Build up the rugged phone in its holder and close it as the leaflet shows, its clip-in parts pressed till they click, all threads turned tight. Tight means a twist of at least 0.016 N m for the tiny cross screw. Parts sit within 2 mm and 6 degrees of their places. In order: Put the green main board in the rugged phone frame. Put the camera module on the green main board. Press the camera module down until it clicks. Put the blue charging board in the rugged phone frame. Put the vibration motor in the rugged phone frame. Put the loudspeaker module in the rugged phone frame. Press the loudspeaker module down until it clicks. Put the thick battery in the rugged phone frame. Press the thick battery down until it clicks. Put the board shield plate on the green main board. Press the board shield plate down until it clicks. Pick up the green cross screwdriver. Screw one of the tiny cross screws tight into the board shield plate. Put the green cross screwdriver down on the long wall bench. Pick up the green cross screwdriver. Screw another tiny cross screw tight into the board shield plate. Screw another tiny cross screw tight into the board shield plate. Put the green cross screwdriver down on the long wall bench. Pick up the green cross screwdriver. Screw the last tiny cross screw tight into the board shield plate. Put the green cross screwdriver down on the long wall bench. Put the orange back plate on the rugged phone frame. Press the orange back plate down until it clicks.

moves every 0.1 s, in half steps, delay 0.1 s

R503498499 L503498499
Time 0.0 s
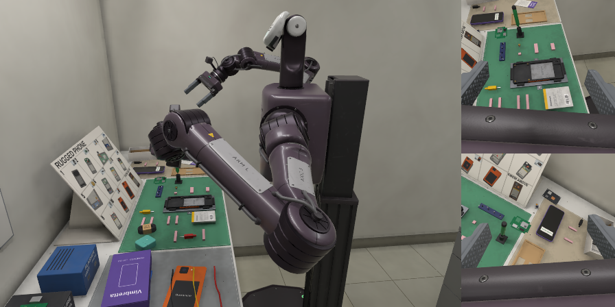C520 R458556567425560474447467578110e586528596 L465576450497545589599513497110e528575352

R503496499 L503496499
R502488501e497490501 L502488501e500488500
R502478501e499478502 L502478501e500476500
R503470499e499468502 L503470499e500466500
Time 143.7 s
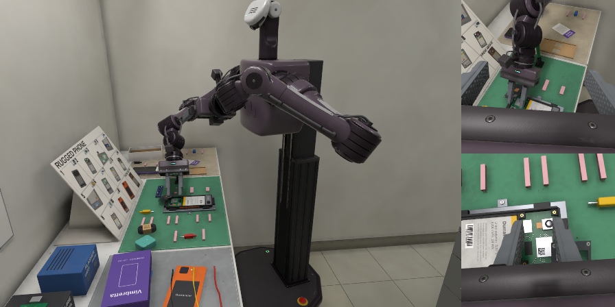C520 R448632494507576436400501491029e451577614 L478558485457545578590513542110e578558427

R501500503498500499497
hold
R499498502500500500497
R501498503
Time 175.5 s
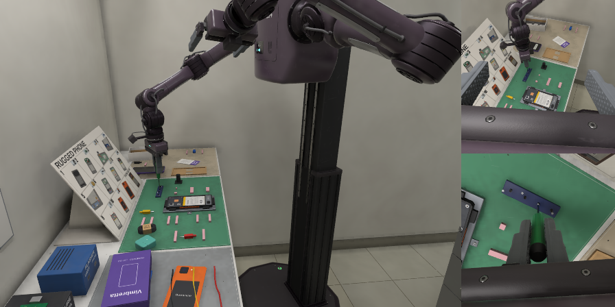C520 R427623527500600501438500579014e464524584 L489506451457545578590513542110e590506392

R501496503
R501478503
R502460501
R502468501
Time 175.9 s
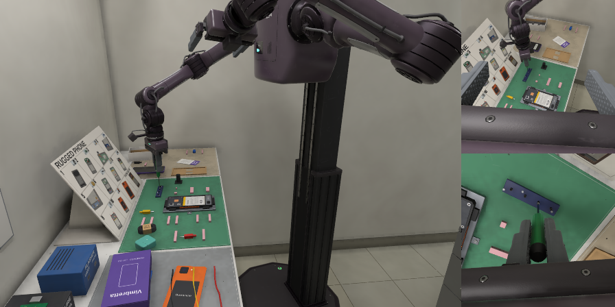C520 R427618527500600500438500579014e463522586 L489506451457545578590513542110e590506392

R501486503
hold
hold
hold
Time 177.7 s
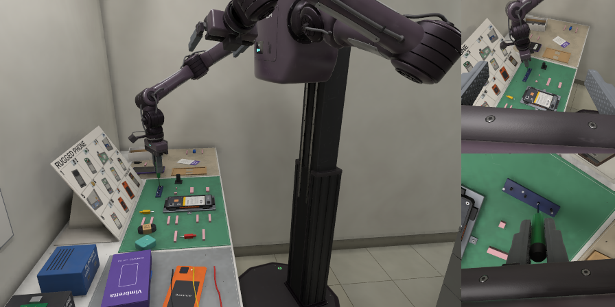C520 R427622527500600500436500577014e464524585 L489506451457545578590513542110e590506392

R501502503
R503500503499502502500
R502500505499516502500
R500500504500522500500
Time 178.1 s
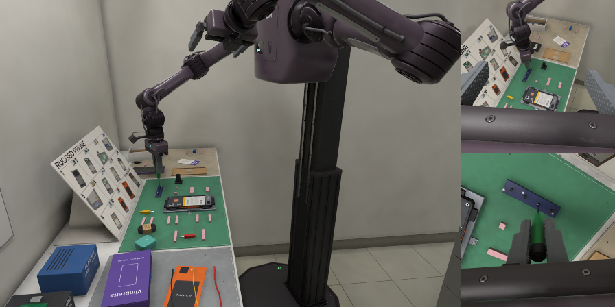C520 R427623527499600500440500580014e464524585 L489506451457545578590513542110e590506392

R500502504501488498500
R501502503500456500500
R501502503500478500500
R501500503500512500500
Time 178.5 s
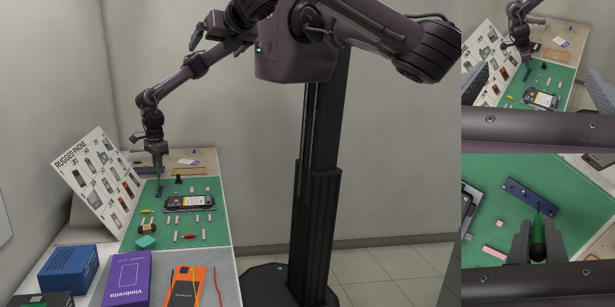C520 R427623527500600500430500571014e464523585 L489506451457545578590513542110e590506392

R503500503500516500500
hold
hold
R501478503
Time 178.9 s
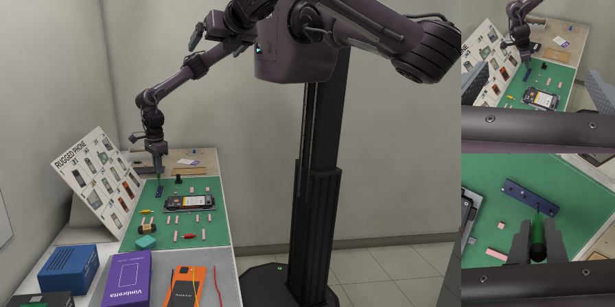C520 R427623528500600500436500577014e464524585 L489506451457545578590513542110e590506392

R501460503
R500466500
R502486501
hold
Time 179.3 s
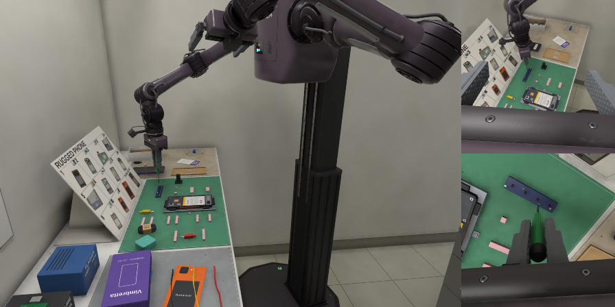C520 R427617528500600500436500576014e463522586 L489506451457545578590513541110e590506392

hold
hold
R515494484500484500500
R530490464500464500500
R544488444499446502500
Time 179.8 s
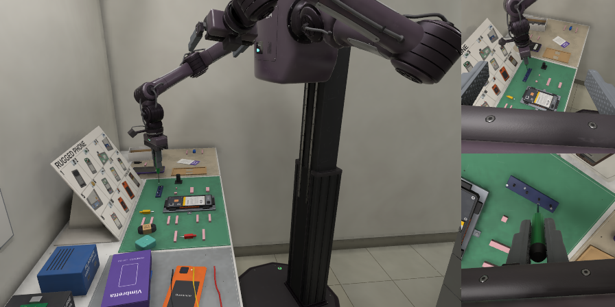C520 R429616525500600500429500570014e462521585 L489506451457545578590513542110e590506392

R555492427500434500500
R559496422500426500500
R560496420500422500500
R562496419500422500500
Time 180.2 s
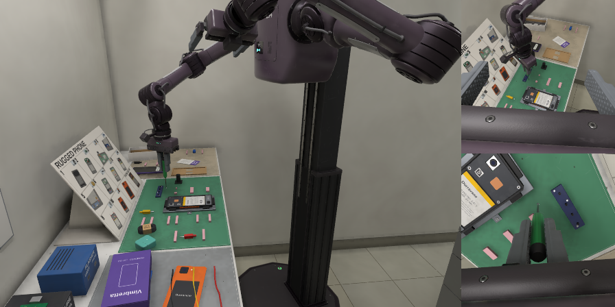C520 R440615508500600500403500525014e460522573 L489506451457545578590513542110e590506392

R562496421500426500500
R552498434498436499500
R540498449498448499500
R524504470500468500500
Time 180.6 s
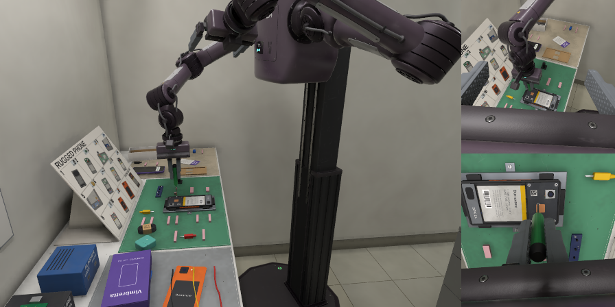C520 R452615492500600500404500472014e460521560 L489506451457545579590513542110e590506392

R511510489
hold
R500500504498500499500
hold
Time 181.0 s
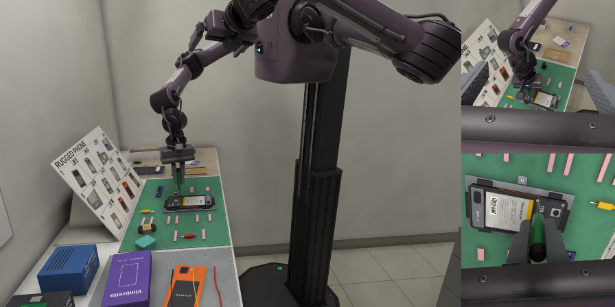C520 R454616489500600500407500463014e460521558 L489506451457545578590513542110e590506392

hold
hold
hold
hold
